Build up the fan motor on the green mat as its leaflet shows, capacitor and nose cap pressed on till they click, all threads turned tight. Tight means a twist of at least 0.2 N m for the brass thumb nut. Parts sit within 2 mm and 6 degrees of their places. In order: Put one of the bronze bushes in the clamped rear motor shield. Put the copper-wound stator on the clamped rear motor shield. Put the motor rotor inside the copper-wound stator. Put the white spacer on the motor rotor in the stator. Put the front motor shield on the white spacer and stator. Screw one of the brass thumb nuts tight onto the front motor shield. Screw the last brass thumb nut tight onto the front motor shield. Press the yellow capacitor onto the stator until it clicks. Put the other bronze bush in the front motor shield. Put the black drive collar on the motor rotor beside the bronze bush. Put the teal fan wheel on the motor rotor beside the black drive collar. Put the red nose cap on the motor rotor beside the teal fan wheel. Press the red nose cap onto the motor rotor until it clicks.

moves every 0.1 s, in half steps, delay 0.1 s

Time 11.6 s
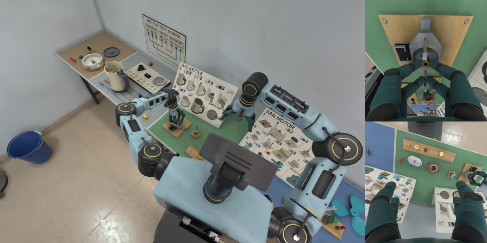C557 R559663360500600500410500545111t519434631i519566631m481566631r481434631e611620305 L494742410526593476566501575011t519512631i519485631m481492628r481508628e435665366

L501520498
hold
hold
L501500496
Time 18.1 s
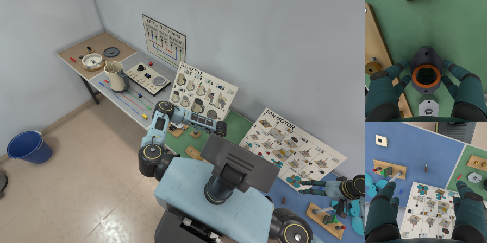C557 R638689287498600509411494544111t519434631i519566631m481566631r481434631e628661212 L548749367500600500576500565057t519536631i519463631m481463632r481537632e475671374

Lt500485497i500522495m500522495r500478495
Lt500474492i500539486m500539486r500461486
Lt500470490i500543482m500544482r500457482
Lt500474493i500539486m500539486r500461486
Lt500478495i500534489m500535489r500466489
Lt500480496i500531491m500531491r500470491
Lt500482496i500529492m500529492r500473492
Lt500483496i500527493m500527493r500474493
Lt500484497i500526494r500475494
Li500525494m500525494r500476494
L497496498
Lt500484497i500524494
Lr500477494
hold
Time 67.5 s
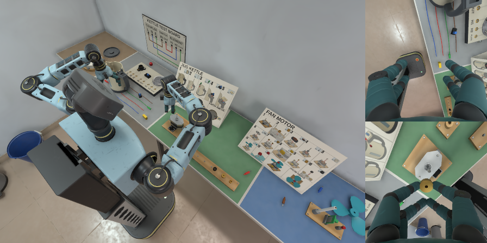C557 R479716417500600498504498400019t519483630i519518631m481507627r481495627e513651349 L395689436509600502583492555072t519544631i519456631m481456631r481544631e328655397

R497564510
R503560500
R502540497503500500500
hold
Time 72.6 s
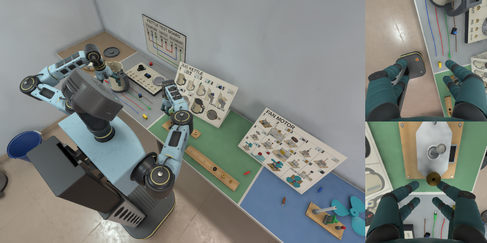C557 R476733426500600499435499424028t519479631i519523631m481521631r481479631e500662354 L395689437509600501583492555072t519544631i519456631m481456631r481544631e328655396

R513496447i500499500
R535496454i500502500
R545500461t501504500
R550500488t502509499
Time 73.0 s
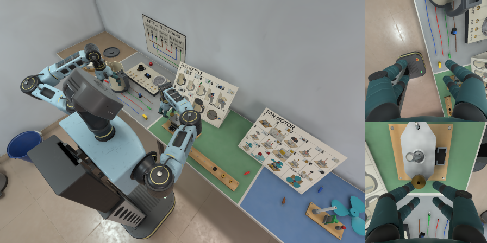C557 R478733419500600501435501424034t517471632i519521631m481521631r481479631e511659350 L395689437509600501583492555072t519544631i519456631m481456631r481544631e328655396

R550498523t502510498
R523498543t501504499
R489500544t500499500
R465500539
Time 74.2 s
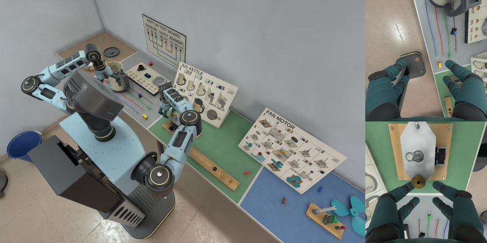C557 R478733419500600501435501424034t518470632i519521631m481521631r481478631e511659350 L395689437509600501583492555072t519544631i519456631m481456631r481544631e328656397

R550498523t501510498
R523498543t500504500
R489500544t499500500
R465500539t500498501
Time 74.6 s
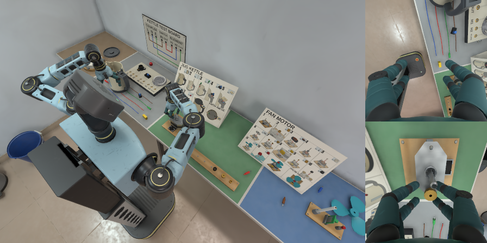C557 R485733422500600499435499424027t519480631i519523632m481521631r481478631e507661352 L395688436509600502583492555072t519544631i519456631m481456631r481544631e328656397

R455498536t500498500i500494499
R451500505t500499500i500487498e469496514
R450500470i500487498
R477498447i500495499
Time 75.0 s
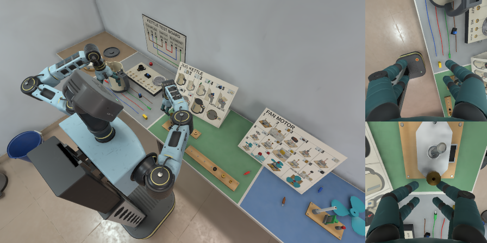C557 R476733427500600500435500424028t519478631i519523631m481521631r481478631e500661354 L395689437509600501583492555072t519544631i519456631m481456631r481544631e328656397

R511498446i500500499
R535498454i500502500
R545500461t501504499
R551498489t502509498
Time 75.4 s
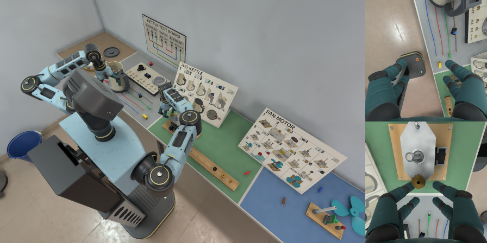C557 R478733419500600501435501424034t517470632i519521631m481521631r481478631e511659350 L395689437509600501583492555072t519544631i519456631m481456631r481544631e328656397

R550498523t501510498
R523498543t500504499
R487500543t500500501
R465500539
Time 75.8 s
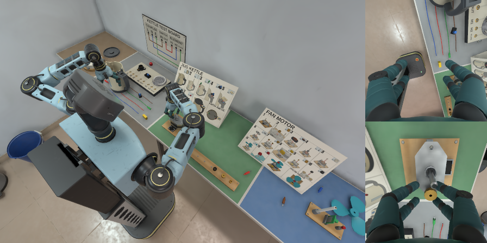C557 R485733422500600499435499424027t519480630i519523631m481521631r481478631e507661352 L395688436509600502583492555072t519544631i519456631m481456631r481544631e328656397

R455498536t500498500i500494499
R450500507i500488499e469496511
R450500470i500487498e519484495
R479498449i500495499
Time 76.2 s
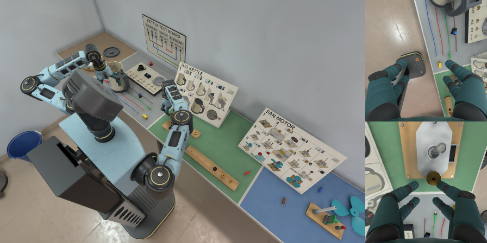C557 R476733427500600500435500424028t519478631i519523632m481521631r481478631e500661354 L395689437509600501583492555072t519544631i519456631m481456631r481544631e328655397

R513498447i500500499
R535498454i500502500
R543500460t501504500
R550500488t501509499
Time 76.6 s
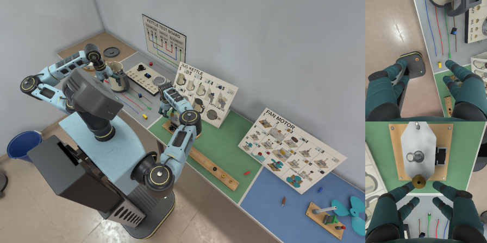C557 R478733419500600501435501424034t518471632i519521631m481521631r481478631e511659350 L395689437509600501583492555072t519544631i519456631m481456631r481544631e328655396

R550498523t501510499
R523498543t500504499
R487500543t500499500
R465500539t500498500
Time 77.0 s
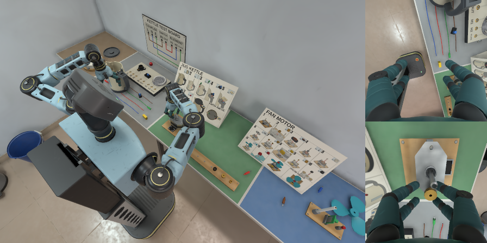C557 R485733422500600499435499424026t519480631i519523631m481521631r481478631e506661352 L395688436509600502583492555072t519544631i519456631m481456631r481544631e328655396

R455498536i500494499
R450500507i500488498
R450500470i500487498e521486496
R477498447i500495499
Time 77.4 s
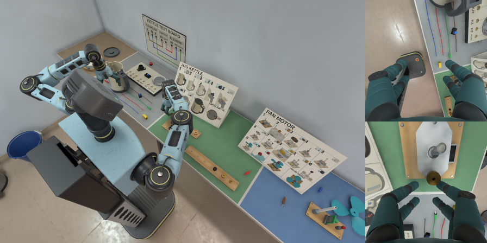C557 R476733427500600499435500424028t519478631i519523631m481521631r481478631e500661354 L395689437509600501583492555072t519544631i519456631m481456631r481544631e328655397

R513498447i500499500
R535498454i500502500
R541500456
R529500462t501509499
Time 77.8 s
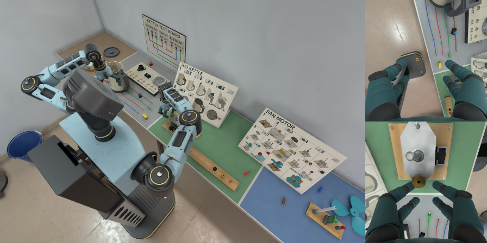C557 R478733419500600501435501424034t518471632i519521631m481521631r481478631e511659350 L395689437509600501583492555072t519544631i519456631m481456631r481544631e328656397

R514498475t500510498
Rt500507499
Rt500501499
Rt500498500r500502499
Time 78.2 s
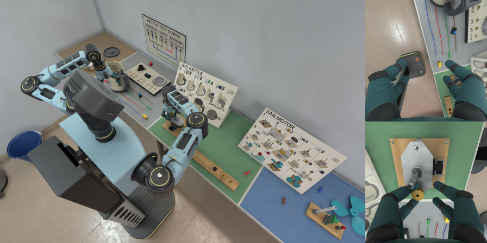C557 R480733416500600501435500424024t519481631i519522631m481521631r481477632e513658349 L395688436509600502583492555072t519544631i519456631m481456631r481544631e328656396

hold
Rt500497501r500502499
R501498496t500499500r500502499
hold
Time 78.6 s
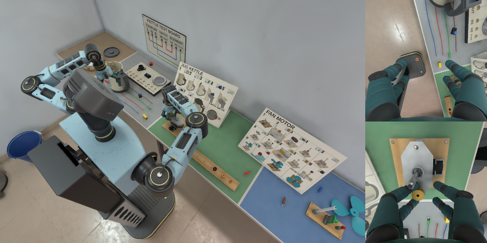C557 R481733416500600500435500424027t519478631i519522631m481521631r481477631e513659349 L395688436509600501583492555072t519544631i519456631m481456631r481544631e328656397

hold
R504498495r500503499
Rt500502500i500497500m500497500r500505499
Rt500505499i500491498m500491498r500510498
R501498496t500509498i500486496m500486496r500515496
R511498508t500498501i500502501m500503501r500500501
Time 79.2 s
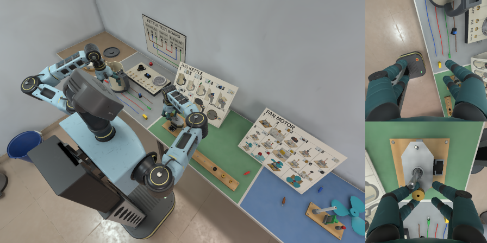C557 R481733416500600500435500424015t519483630i519515629m481514629r481480631e514658349 L395689436509600501583492555072t519544631i519456631m481456631r481544631e328656397

R531498531i500507502
R532498544r500495501
R506498545m500505501
R476500542r500498500
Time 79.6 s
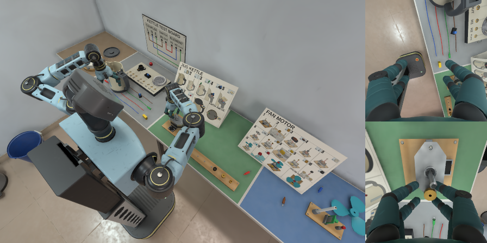C557 R485733422500600499434499424027t519479631i519522631m481521631r481478632e508660351 L395688436509600502583492555072t519544631i519456631m481456631r481544631e328656397

R460498540
R449498524i500492499
R444500488i500487498r500501500e497490500
R461500458i500490498
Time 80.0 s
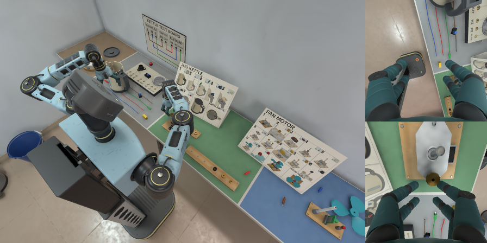C557 R476733426500600499435500424029t519478631i519524632m481521631r481478632e500662355 L395689437509600501583492555072t519544631i519456631m481456631r481544631e328655397

R496498446i500497499
R526498449
R540498455i500501501
R547500471t501508498i500501500
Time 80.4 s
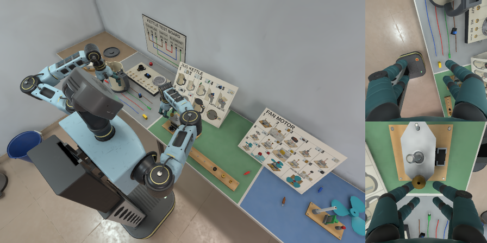C557 R478733419500600501435501424034t518470633i519520631m481522631r481479631e510659351 L395689437509600501583492555072t519544631i519456631m481456631r481544631e328655396

R552498507t501511498i500501500
R539498537
R505500546t500501500
R473500542t500499500
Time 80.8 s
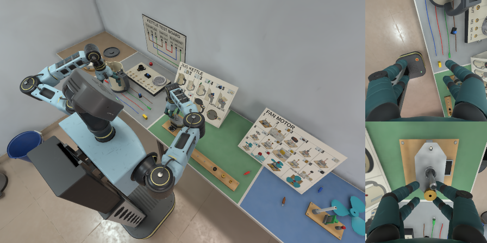C557 R485733422500600500435499424025t519480631i519522631m481522631r481479631e508661351 L395688436509600502583492555072t519544631i519456631m481456631r481544631e328655396

R459498537
R450498522i500491499
R446500489t500499500i500487498e495490504
R461500458i500490498
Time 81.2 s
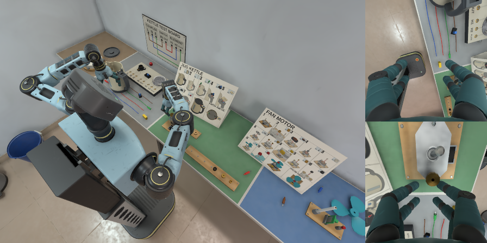C557 R476733426500600500435500424028t519479631i519523631m481522631r481479631e500661355 L395689437509600501583492555072t519544631i519456631m481456631r481544631e328655396

R496498446i500497500
R526496449i500501500
R541498453
R549500472t501508499
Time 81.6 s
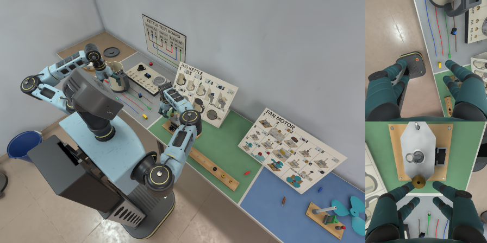C557 R478733419500600501435501424034t518470632i519521631m481522631r481479631e510659351 L395689437509600501583492555072t519544631i519456631m481456631r481544631e328655397

R552498507t501511499
R539498537t501507499
R505500544t500501500
R474500541t500498500
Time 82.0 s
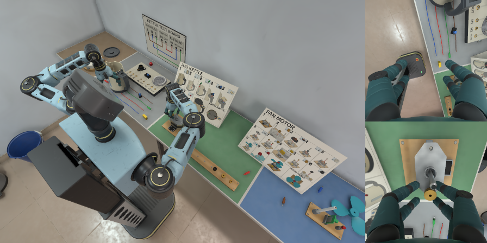C557 R485733422499600500435499424025t519481631i519522631m481522631r481479631e508660351 L395688436509600502583492555072t519544631i519456631m481456631r481544631e328655396

R461498538
R452500524i500492499
R446500489i500487498e493492502
R461500458e538482489
